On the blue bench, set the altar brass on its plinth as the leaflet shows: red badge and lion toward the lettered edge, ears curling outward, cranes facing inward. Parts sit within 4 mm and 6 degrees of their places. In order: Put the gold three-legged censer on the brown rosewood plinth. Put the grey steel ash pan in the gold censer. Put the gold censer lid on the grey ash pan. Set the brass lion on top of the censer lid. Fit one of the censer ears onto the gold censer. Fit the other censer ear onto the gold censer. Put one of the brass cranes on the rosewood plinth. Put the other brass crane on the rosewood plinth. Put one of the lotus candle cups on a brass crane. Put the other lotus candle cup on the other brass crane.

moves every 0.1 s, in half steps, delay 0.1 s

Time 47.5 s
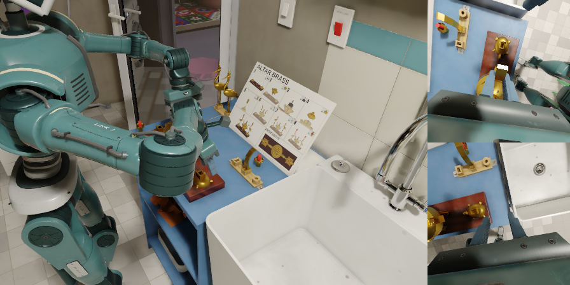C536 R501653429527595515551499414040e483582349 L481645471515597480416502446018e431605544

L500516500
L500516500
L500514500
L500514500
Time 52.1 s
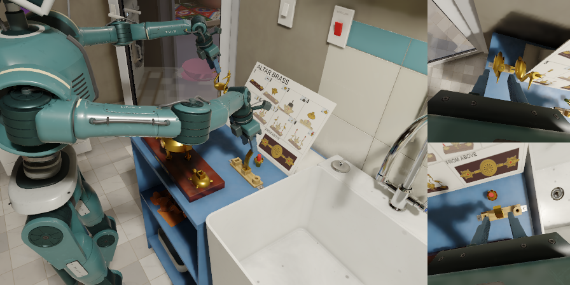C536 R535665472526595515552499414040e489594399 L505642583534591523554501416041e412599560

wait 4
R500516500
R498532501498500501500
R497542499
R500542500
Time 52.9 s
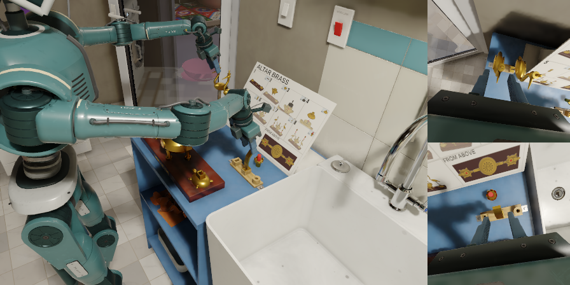C536 R535668472526596515552499414040e488596399 L505642583534591523554501416041e412599560

R500536500
R498530501
R500516500
hold
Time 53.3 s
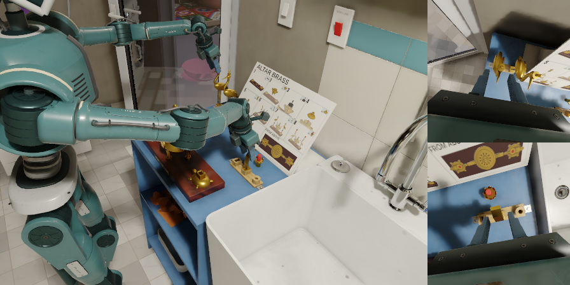C536 R535675472526596514552499414040e487600401 L505642583534591523554501416041e412599560

hold
hold
R500500500500500500460
hold
hold
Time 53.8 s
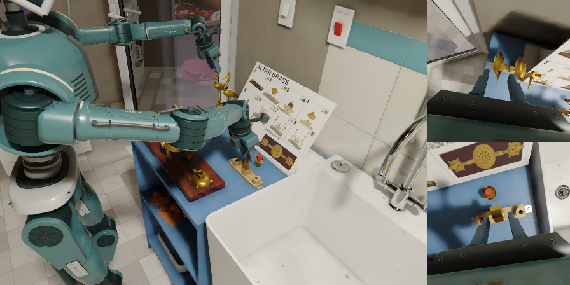C536 R535676472526596514552499414038e487600402 L505642583534591523554501416041e412599560

hold
hold
hold
R500488500
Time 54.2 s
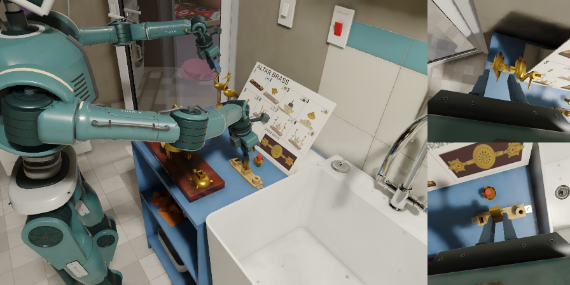C536 R535676472526596514552499414018e487600402 L505642583534591523554501416041e412599560

R500468500
R496446505500494500500
R489432512500484500500e510458486 L500500500
R473432529500472500500e508458497
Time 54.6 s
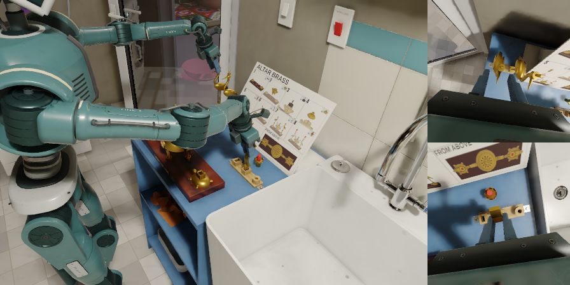C536 R535672472526596514552499414017e488597400 L505642583534591523554501416041e412599560

R452440549500464500500
R436450564500462500500 L500500500
R430452569500460500500
R429452568500460500500
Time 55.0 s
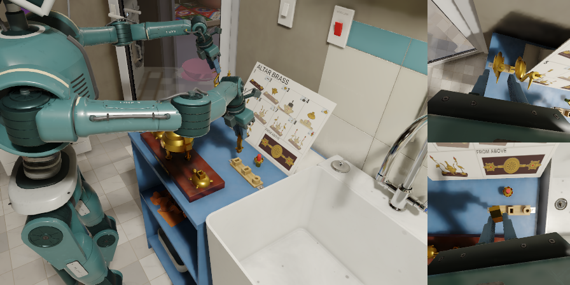C536 R528659479522596519568499427017e489590402 L505642583534591523554501416041e412599560

R430450565500460500500
R426452558500460500500
R421452551500458500500
R418452542500460500500
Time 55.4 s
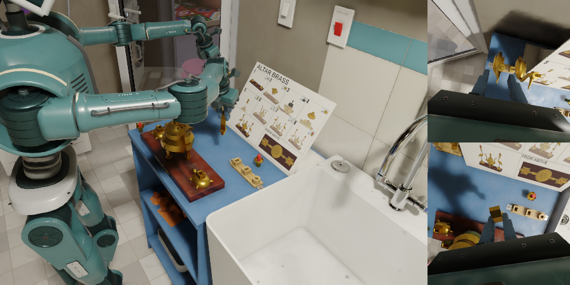C536 R511648495515596525588498453017e487586409 L505642583534591523554501416041e412599560

R417452533500460500500
R411450527501460502500
R408452519498460501500
R408454515500460500500
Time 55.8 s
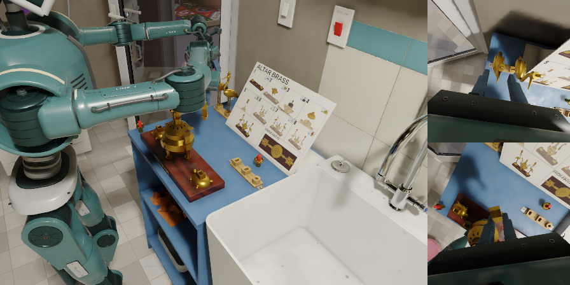C536 R493638502507596528598499481017e485581412 L505642583534591523554501416041e412599560

R409460509500460500500
R413470505501460502500
R424484503498460501500
R436504503498460501500
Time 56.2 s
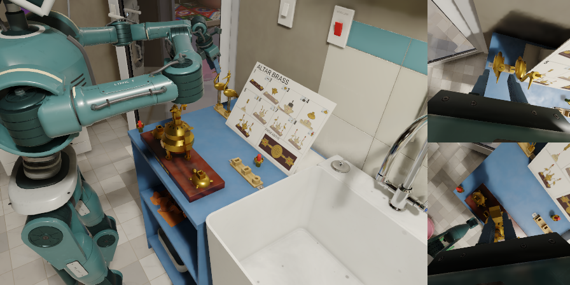C536 R474630505499596529599498510017e484577415 L505642583534591523554501416041e412599560

R447524502500460500500
R461544501501460502500
R474558500501464502500
R484558501500472500500
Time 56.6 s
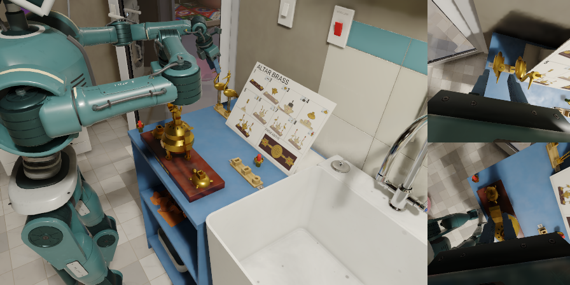C536 R463634505490596527592499538017e483581417 L505642583534591523554501416041e412599560

R493546500500480500500
R497530499500490500500
R500514500500496500500
R500502500
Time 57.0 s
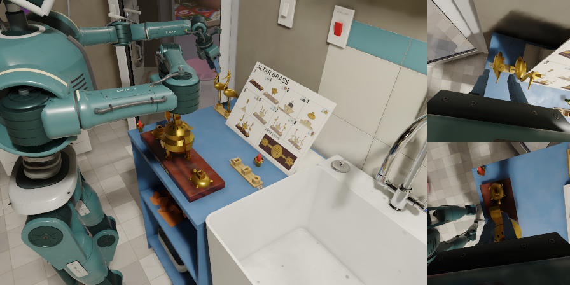C536 R461644505485596525585500552017e483587418 L505642583534591523554501416041e412599560

hold
hold
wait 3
R502502496 L501518502502498499500
R503508493 L501536502501498497500
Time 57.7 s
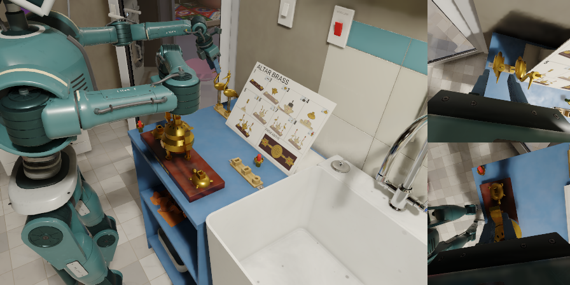C536 R461644505486596524585499553017e482587419 L505642583534591523554501416041e412599560

R501514494 L500548500
R501516497 L500546500
R499516498500502500500 L500544500
R500516500 L500536500
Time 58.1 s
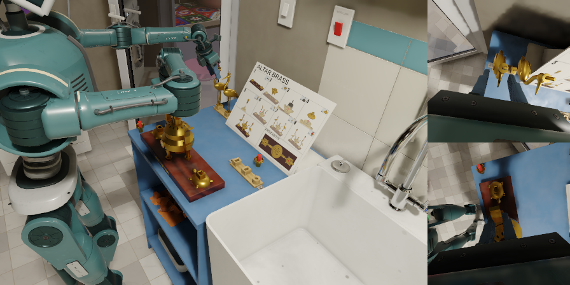C536 R461646505486596524585499553017e483588418 L506650583535591523554500416041e411602559

R500514500 L500522500
R500514500
R500512500
R500510500
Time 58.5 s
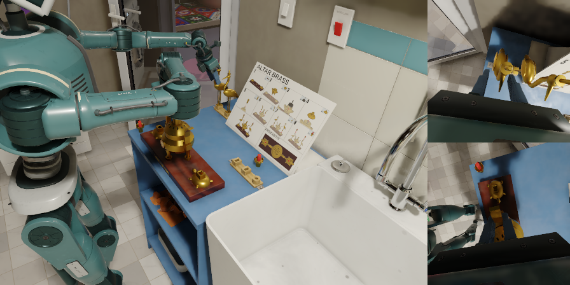C536 R461650504486596525585499552017e483590418 L506656583535591523554500416041e412604558

hold
hold
hold
R500502500500500500523 L500500500500500500460
hold
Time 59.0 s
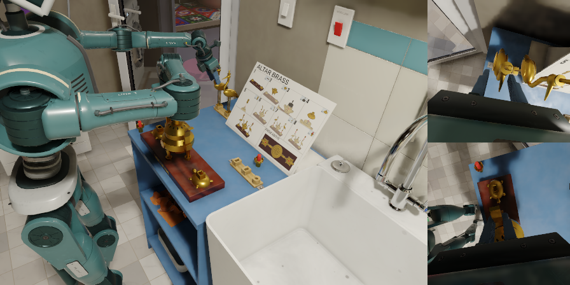C536 R461651504486596525585499552017e483591418 L506656583535591523554500416041e411604558

hold
hold
R500500500
hold
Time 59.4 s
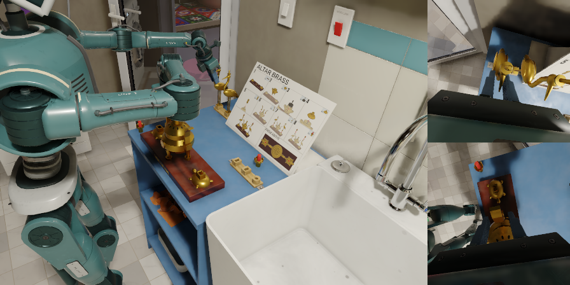C536 R461651504486596525585499552040e483591418 L506656583535591523554500416017e411604559

hold
hold
R500488500 L500488500
R500468500500502500500 L500468500
R503442493500510500500 L500440500
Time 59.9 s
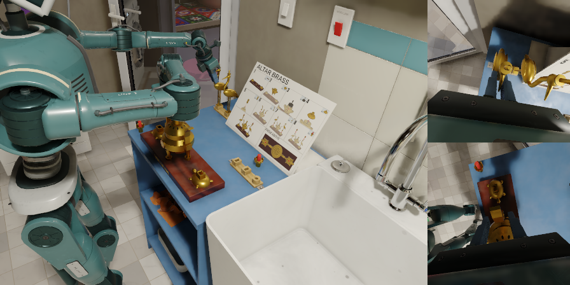C536 R461651504486596525585499552040e483591418 L506656583535591523554500416009e411604559

R508420479500522500500 L500416500
R514412458500532500500 L502400499
R518420435498534501500 L502390496
R522434418499534503500 L503386493502502499500
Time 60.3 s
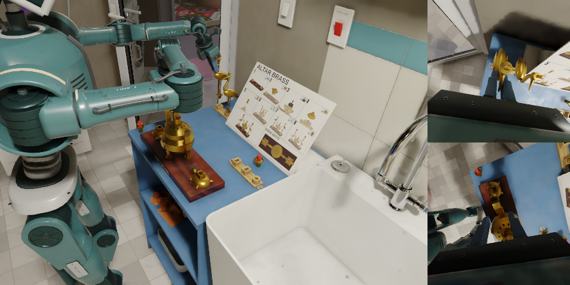C536 R463636500490596527592499539040e485582413 L505640584535591523555500416009e412598560

R525444409501534502500 L500382488502504499500
R528450402500532500500e516462401 L499386472499510498500
R529454399498532501500e509466400 L497392454499516498500
R528462398498532501500e502474397 L494408433502524499500
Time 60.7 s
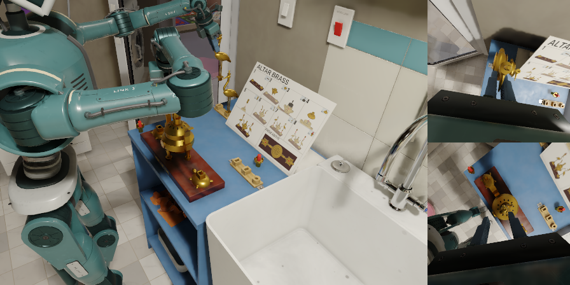C536 R468623482496596529599499516040e490574394 L505617581536591522552501415009e413589561

R529470395498532501500e495482394 L493426413502530499500
R529480392498532501500e487486393 L490450398500536500500
R531488391498534501500 L489470389500538500500
R531498391498534501500 L487488385500540500500
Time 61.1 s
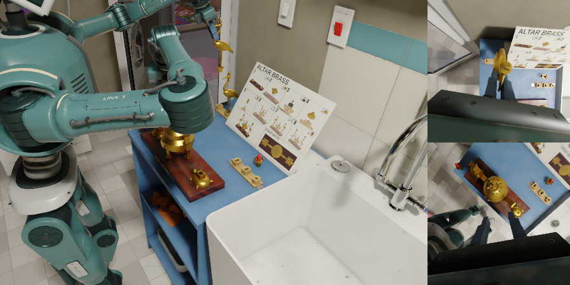C536 R473616461502596529600500493040e489569372 L503601564539591515534501406009e413584561

R529504392500532500500 L487498385499540498500
R529508395500530500500 L487508385499540498500
R527510400498528501500 L487512385500540500500
R523510420498524501500 L487516385500540500500
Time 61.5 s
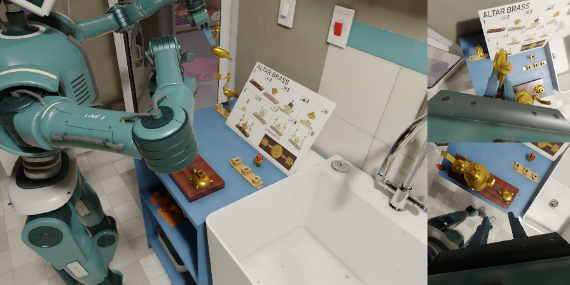C536 R480616438509595529595500470040e482571348 L500600540542591504506502400009e414586561

R514508444497518499500 L488520387500540500500
R509506469497510499500 L488524390500540500500
R504502488 L486528391500540500500
L486532391499540498500
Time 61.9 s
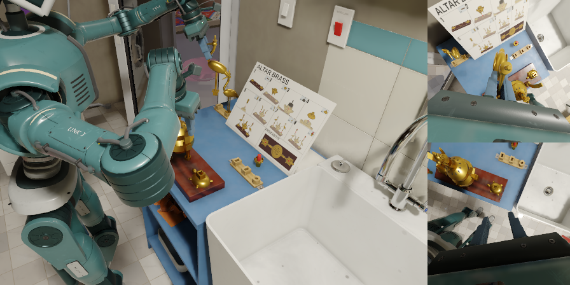C536 R483618425513596526590500457040e475574336 L498605517541591493477503403009e418589558

L486534391497540499500e528518478
L484538392498540501500e530514476
L484542392500540500500e536520468
L485542394500540500500e535528466
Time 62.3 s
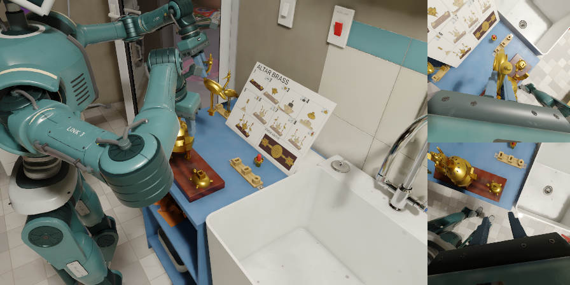C536 R483618425513596526590500457040e475574336 L494612494537591481450502413009e425593553

L485542394499540498500e537526461
L484546399499540498500
L485552401500538500500
L488560416500532500500
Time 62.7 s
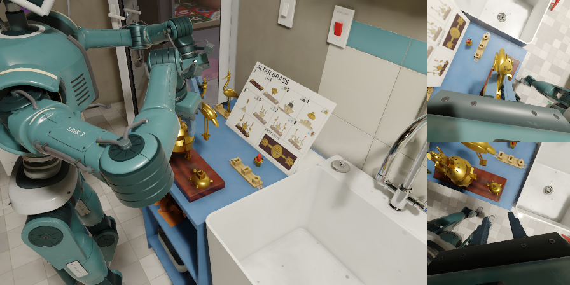C536 R483618425513596526590500457040e475574336 L491622472530591472427503432009e432598545

L491570440500522500500
L494566468499512498500
L497552488
L499530498
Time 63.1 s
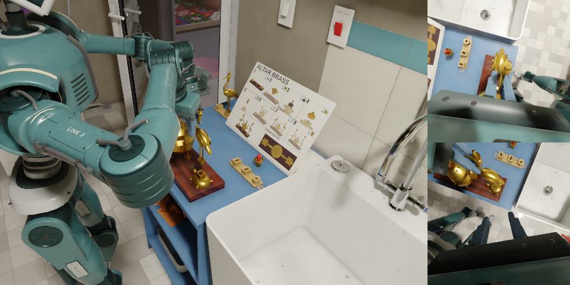C536 R483618425513596526590500457040e475574336 L489634459524592468417503445009e436605538

L499512503
hold
hold
hold
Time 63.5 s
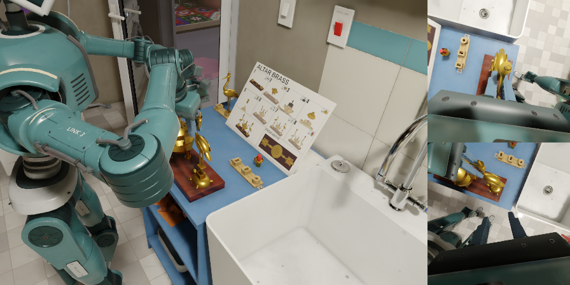C536 R483618425513596526590500457040e475574336 L489640458525591468416503446009e435607538

L500498500498500501500
hold
hold
hold
L496500498
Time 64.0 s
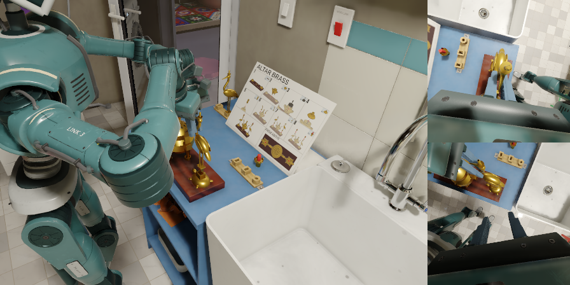C536 R483618425513596526590500457040e475574336 L489640458524591467416502446009e435607538

L496504498
L496510498497500499500
L498514501
L498516501
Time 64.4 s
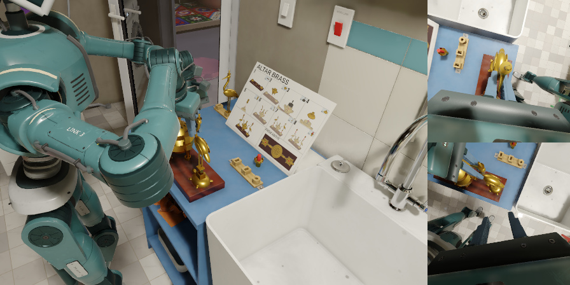C536 R483618425513596526590500457040e475574336 L489642458524591466416502446009e435608538

L500514500
L502514499
L500514500
L500512500
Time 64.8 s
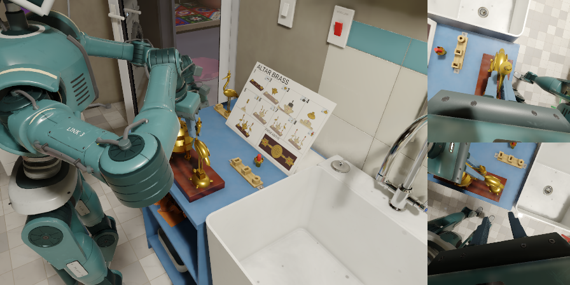C536 R483618425513596526590500457040e475574336 L489645458524591467416502446009e434610538

L499510498
hold
hold
hold
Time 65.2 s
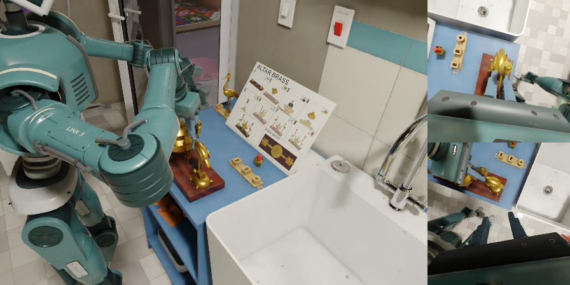C536 R483618425513596526590500457040e475574336 L489647458524591467416502446009e434611538

L500504500501500502533
hold
hold
hold
hold
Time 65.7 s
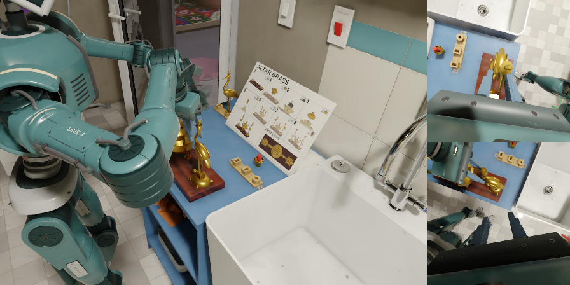C536 R483618425513596526590500457040e475574336 L489647458524591467416502446026e434611538

hold
L500496500
L500478500
L500454500
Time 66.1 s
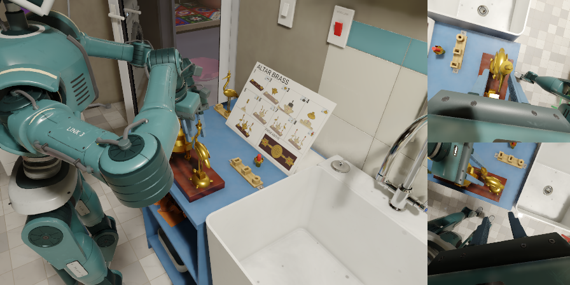C536 R483618425513596526590500457040e475574336 L489647458524591467416502446042e434611538

L500426500
L500406500
L500400500
L500408500
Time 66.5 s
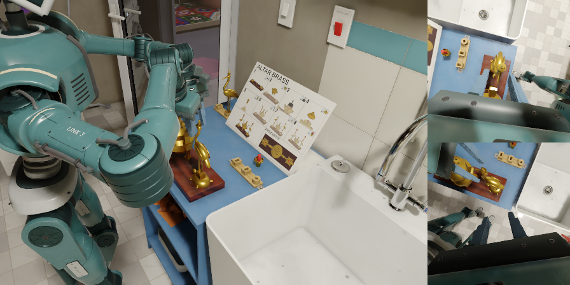C536 R483618425513596526590500457040e475574336 L489633458524591467416502445042e437604538

L498432501
L498456501
L500480500
hold
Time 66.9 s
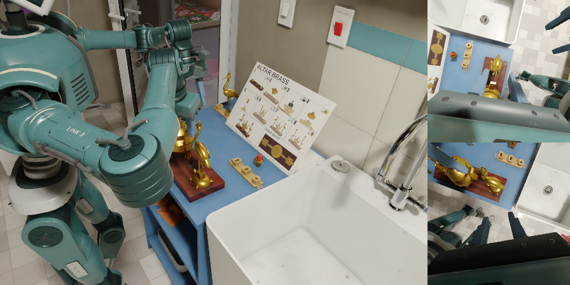C536 R483618425513596526590500457040e475574336 L488619458524592468416503445042e439596537

hold
hold
B500501503
B500506513
B499513527
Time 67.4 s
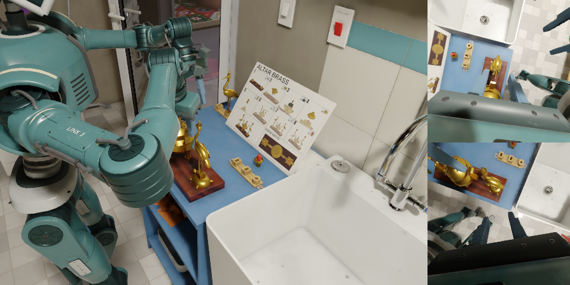C536 R483618425513596526590500457040e475574337 L488618458524592468416502445042e439596537

R499500503500500500500 B499520541
B498526552
B498531562
B498534568
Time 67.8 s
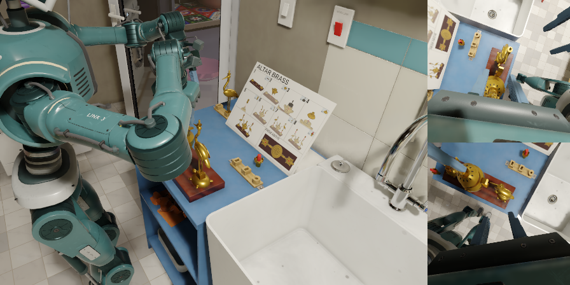C536 R481618443510596528594500467040e482574353 L482618476527592471423502436042e425596549

B497535573
B497535573
B497534571
B498532565
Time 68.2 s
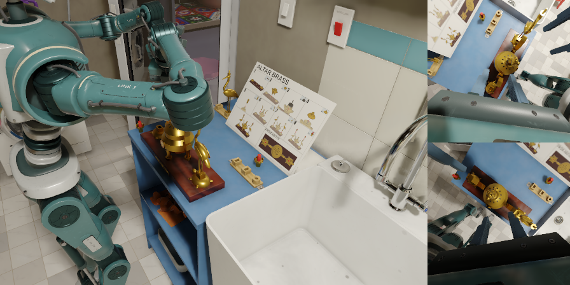C536 R471618475504596529599500487040e490574388 L465618509533592476437502422042e394596569

R500500500 B498528557
B498522545
B499516533
B500509519
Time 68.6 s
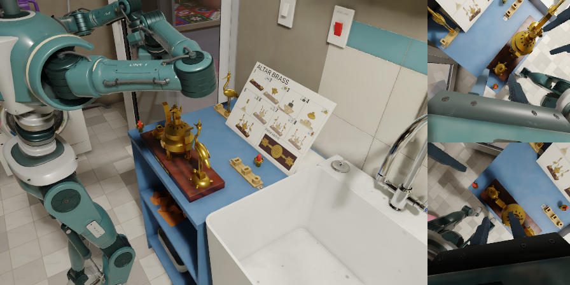C536 R457618501499596529600500504040e491574418 L446618533536591482451502413042e367596579

hold
hold
hold
hold
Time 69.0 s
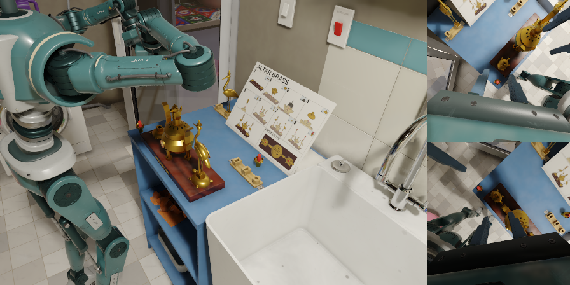C536 R455618505498596529600500507040e491574424 L442618537537591483454502411042e361596581

hold
hold
hold
R519498519500508500500
